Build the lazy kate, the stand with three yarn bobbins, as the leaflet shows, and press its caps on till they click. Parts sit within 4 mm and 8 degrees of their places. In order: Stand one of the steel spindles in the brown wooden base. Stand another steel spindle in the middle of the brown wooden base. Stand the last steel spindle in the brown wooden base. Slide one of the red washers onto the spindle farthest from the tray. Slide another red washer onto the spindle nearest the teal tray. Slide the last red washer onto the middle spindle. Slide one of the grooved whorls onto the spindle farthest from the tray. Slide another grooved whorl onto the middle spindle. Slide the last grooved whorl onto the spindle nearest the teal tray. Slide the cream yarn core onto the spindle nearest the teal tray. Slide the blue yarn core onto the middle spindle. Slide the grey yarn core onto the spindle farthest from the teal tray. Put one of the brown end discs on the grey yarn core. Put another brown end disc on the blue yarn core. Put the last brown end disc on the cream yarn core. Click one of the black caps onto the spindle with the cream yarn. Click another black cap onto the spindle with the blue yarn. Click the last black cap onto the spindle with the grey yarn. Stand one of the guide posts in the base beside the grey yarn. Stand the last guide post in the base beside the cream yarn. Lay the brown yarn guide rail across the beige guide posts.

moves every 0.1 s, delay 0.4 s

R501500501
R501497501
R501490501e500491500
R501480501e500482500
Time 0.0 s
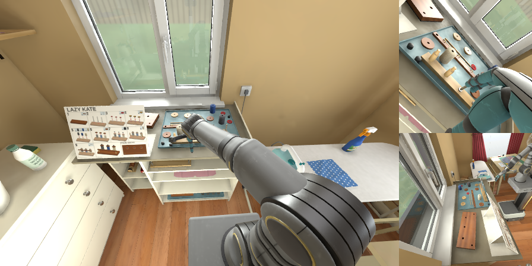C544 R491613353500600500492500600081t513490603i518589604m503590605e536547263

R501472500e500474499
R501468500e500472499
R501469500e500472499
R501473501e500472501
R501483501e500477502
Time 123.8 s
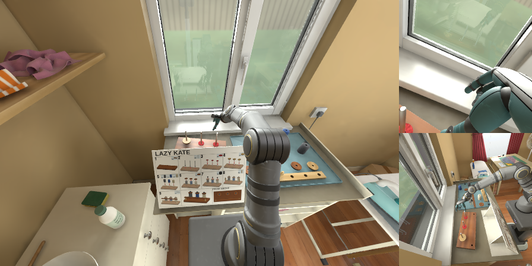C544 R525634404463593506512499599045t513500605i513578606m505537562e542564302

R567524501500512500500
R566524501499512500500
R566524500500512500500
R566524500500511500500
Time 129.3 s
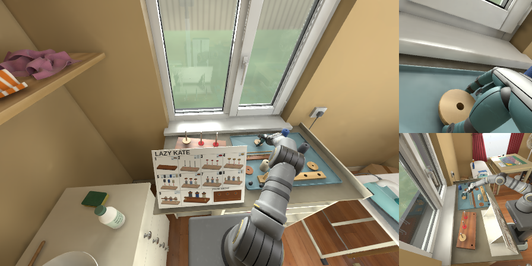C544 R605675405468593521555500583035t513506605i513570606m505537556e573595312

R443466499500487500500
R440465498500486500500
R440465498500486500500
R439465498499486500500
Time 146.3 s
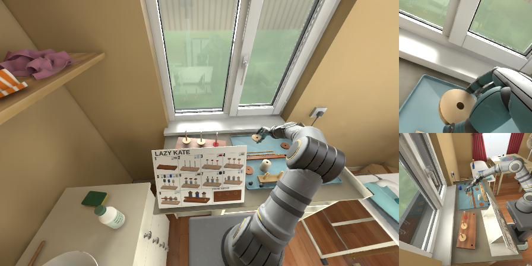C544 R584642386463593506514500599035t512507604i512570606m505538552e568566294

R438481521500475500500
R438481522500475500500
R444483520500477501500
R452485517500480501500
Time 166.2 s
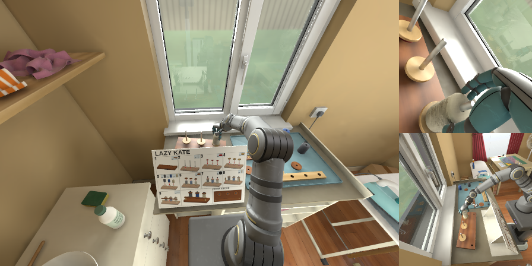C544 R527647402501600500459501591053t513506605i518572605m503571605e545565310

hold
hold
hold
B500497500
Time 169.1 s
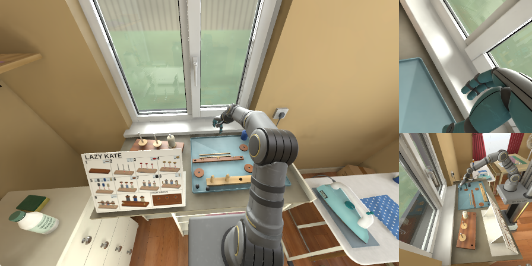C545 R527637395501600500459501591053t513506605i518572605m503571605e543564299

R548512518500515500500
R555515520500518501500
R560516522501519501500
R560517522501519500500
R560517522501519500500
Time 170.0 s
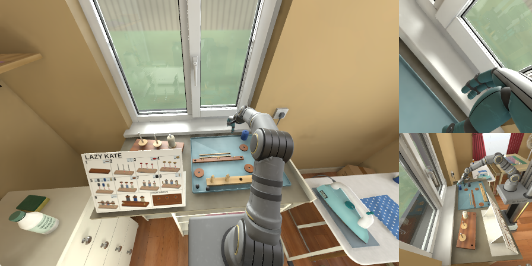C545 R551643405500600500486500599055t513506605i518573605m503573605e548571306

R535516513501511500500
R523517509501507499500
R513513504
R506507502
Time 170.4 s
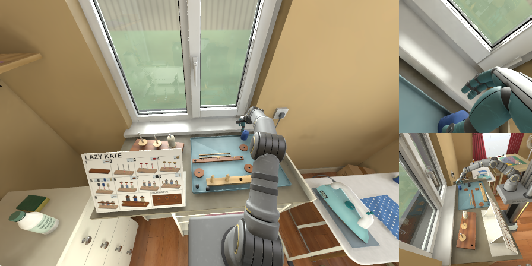C545 R570649412500600499507501600055t513506605i518573605m503573605e552582313

R502502500500501500500
hold
hold
hold
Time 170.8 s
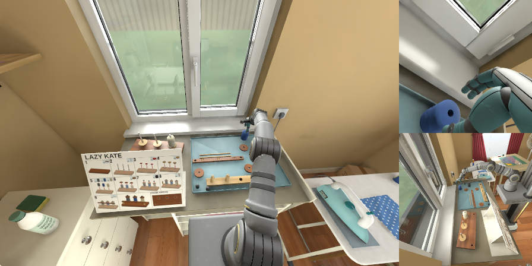C545 R580654415500600500518500598055t513506605i518573605m503573605e554590316

R500504500
R500510500
R500518500501500500500
R500523500
R500524500
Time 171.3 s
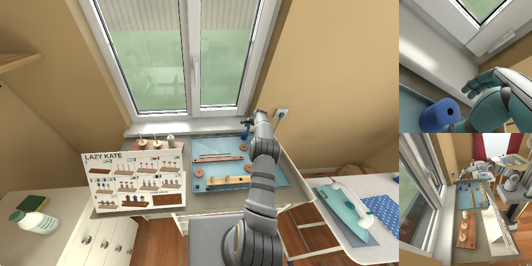C545 R580655415500600500518500598055t513506605i518573605m503573605e554591317

R500521500
R500513500
hold
hold
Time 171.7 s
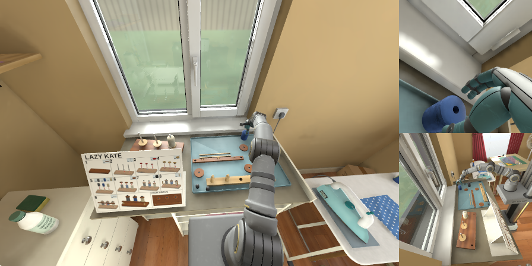C545 R580659416500600500518500598055t513506605i518573605m503573605e555592317

R500500500t500502500i500497500m501497500
Rt500505500i500495500m501495500
Ri500495500
Rt500504500i500495500m500495500
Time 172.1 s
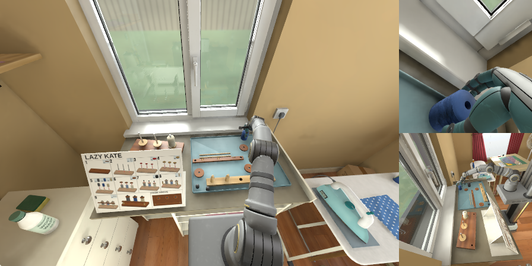C545 R580665416500600500518500598055t513506605i518573605m503573605e555595318

Rt500504500i500495500m500495500
Rt500504500i500495500m500495500
Rt500504500i500495500m500495500
Rt500499500i500501500m500495500
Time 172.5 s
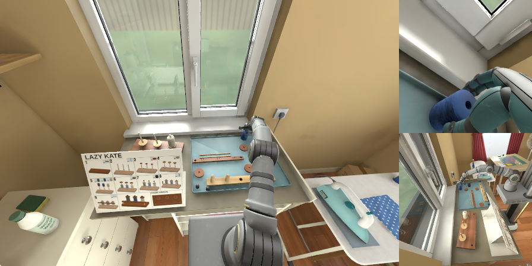C545 R580665416500600500518500598047t513510605i518568605m504569605e555595318

Rt500503500i500498500m499500500
Rt500510499i500495499m500499499
Rt501516498i500491499m500498499
Rm500496499
Rt501515497i499490498m500494499
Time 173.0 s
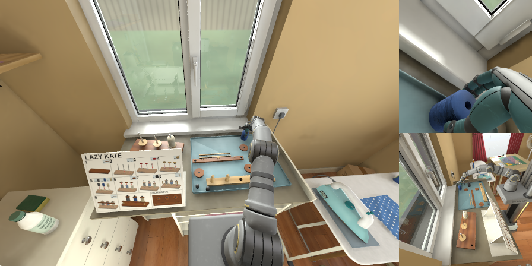C545 R580665416500600500518500598041t513511605i518564605m504564605e555595318

Ri499489498
Rt501514498
hold
hold
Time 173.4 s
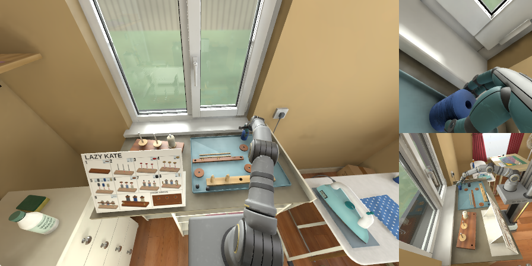C545 R580665416500600500518500598039t513513605i518564605m503564605e555595318

R500491500
R500482500
R500473500
R500471499
R500477499
hold
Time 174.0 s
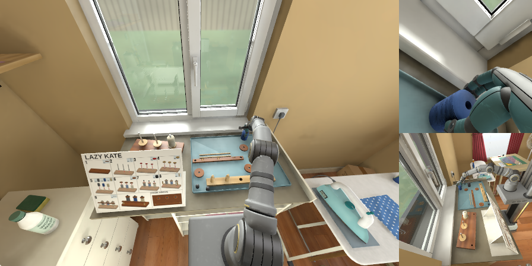C545 R580665416500600500518500598039t513512605i518564605m503563605e555595318

hold
hold
hold
B500504500
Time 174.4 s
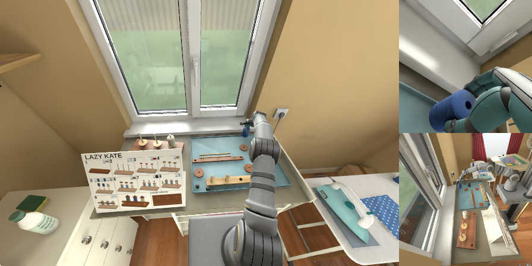C545 R580656416500600501518499598039t513512605i518564605m503563605e554591317

B500514500
B500529500
R497499500 B500544500
B500554500
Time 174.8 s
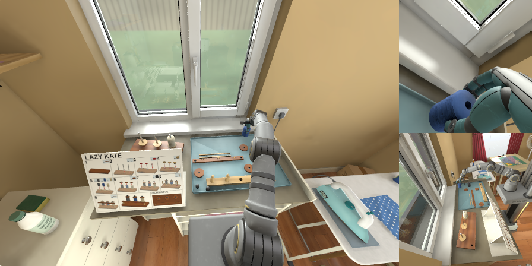C545 R580655415500600500518500598039t513512605i518564605m503563605e554590316

B500559499
B500559499
B499553500
B499542500
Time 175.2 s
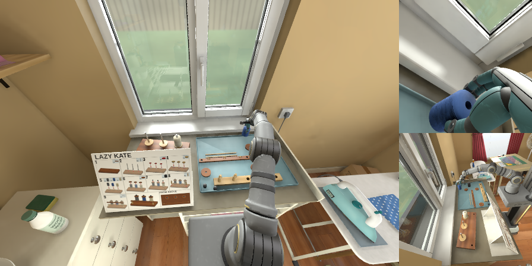C544 R578653420500600500519500598039t513512605i518564605m503563605e555588322

B500528500
B500513500
hold
hold
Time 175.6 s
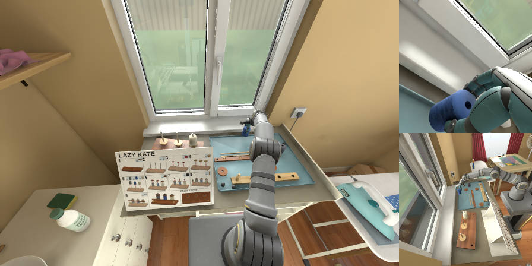C544 R580654420500600500519500598039t513512605i518564605m503563605e556589321

hold
hold
Rt500515497
hold
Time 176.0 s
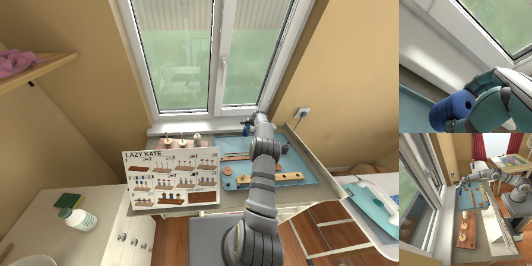C544 R584652420500600500519500598039t513512605i518564605m503563605e558588321

hold
R497488499
R490477498
R473472496500498500500
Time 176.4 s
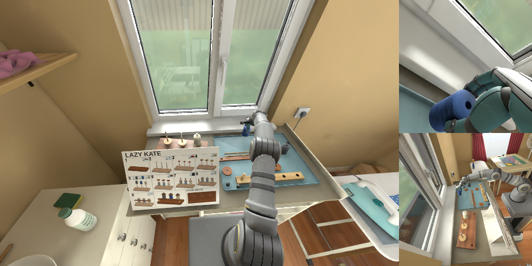C544 R584652420500600500519500598039t513512604i518564605m503563605e557588321

R454474493500495500500
R440478491500494500500
R434480490500493500500
R433481489500494500500
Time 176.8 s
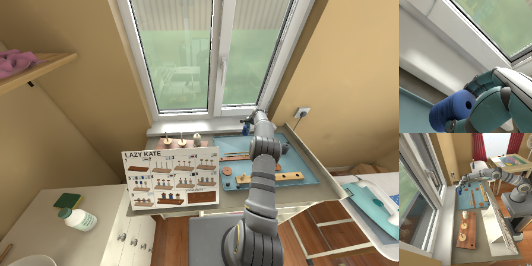C544 R582648420500600500519500598039t512512604i518564605m503563605e556586321

R432481489499494500500
R432480489499494500500
R432480490499493500500
R433481489500493500500
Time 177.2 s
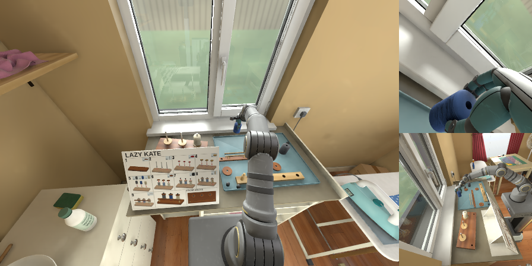C544 R563641417500600501512499599039t512512604i518564605m503563605e548575317

R433481489500493501500
R433481489500494501500
R433481490499494500500
R432480490500494500500
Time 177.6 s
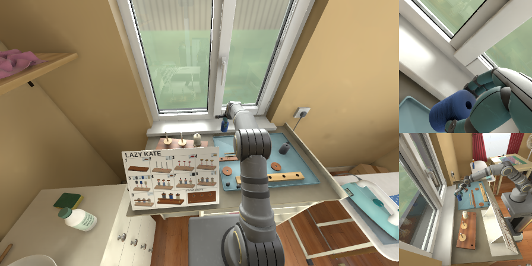C544 R540634414500600500505500600039t512512604i518564605m503563605e539568312

R432480490499494500500
R433480489500493500500
R433481489500493500500
R434482490500493501500
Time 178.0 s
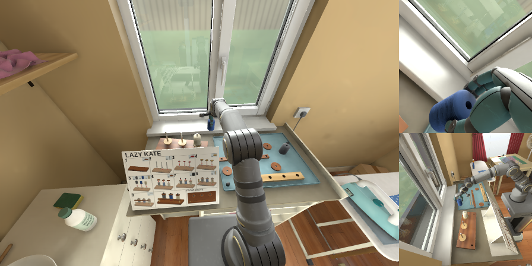C544 R518628410500600500498500600039t512512604i518564605m503563605e530565308

R437483490500494501500
R449491492500495500500
R462499494500497500500
R479504497500498500500
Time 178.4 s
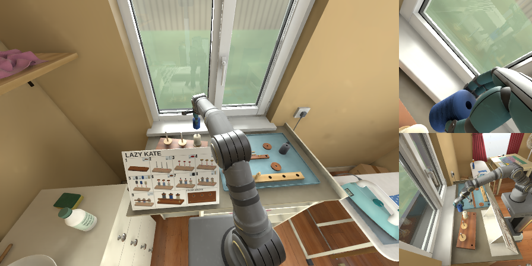C544 R495622407500600500490500600039t512512604i518564605m503563605e523566306

hold
Rt502515498m501495499
hold
hold
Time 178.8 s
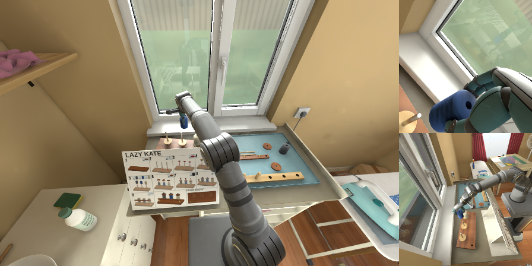C544 R478619404500600500485500599039t512512604i518564605m503563605e516569306

hold
hold
R502499500
hold
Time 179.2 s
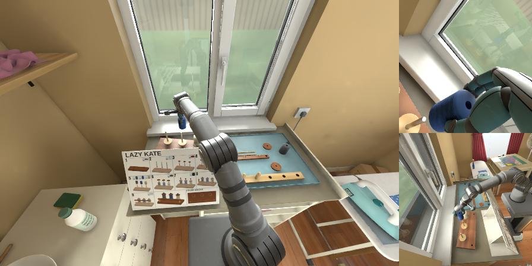C544 R477620404500600500484500599039t513512604i518564605m504563605e515570307

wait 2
R497507496
R493514493501500500500
R492518491
R494518493
R497516496501500500500
R499514499
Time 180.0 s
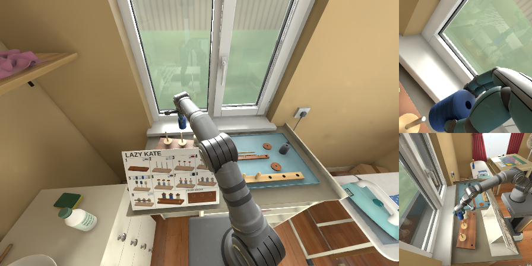C544 R477620404500600500484500599039t513512604i518564605m504563605e515570306

R501509500
R501505500
hold
hold
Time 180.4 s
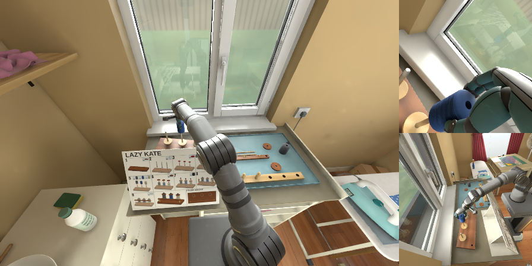C544 R474626402500600501484499599039t513512604i518564605m504563605e513569305

hold
R501510500
R501522500
R501536500
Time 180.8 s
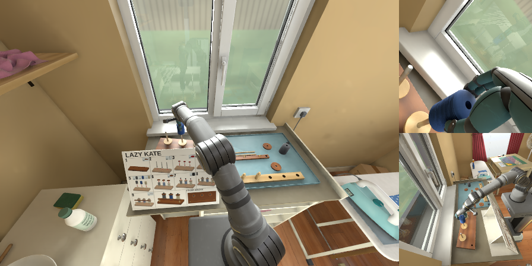C544 R474629402500600502484498599039t513512604i518564605m504563605e513569305

R501542500
R501541500
R501537500
R501529500
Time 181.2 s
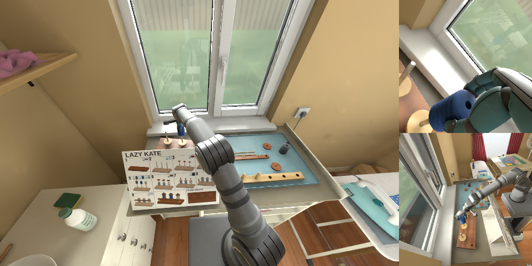C544 R474633402500600502484498599039t513512604i518564605m504563605e513570305

R501521500
hold
hold
hold
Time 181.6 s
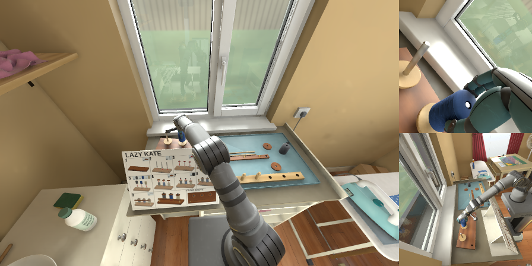C544 R474647402500600502484498599039t513512604i518564605m504563605e511573307

R501500500
hold
hold
Rt500507499i500495499m500497499
